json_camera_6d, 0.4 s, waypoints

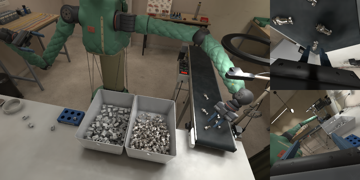R -595 -286 866, 97 24 -7, -24 89 -38, 110. L 451 191 826, -50 75 44, 42 65 -63, 32. Base. Camera 822, 5 -71 -70
{"right": {"position": [-0.595, -0.286, 0.866], "rotation": [0.027, -0.382, -0.924, -0.245, 0.894, -0.377], "gripper": 0.110}, "left": {"position": [0.451, 0.191, 0.826], "rotation": [0.758, 0.127, 0.639, 0.420, 0.655, -0.628], "gripper": 0.032}, "base": [0.000, 0.000, 0.000]}

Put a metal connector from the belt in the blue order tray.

{"right": {"position": [-0.595, -0.285, 0.865], "rotation": [0.026, -0.383, -0.923, -0.244, 0.893, -0.378], "gripper": 0.110}, "left": {"position": [0.448, 0.191, 0.826], "rotation": [0.759, 0.127, 0.639, 0.420, 0.655, -0.628], "gripper": 0.032}, "base": [0.000, 0.000, 0.000]}
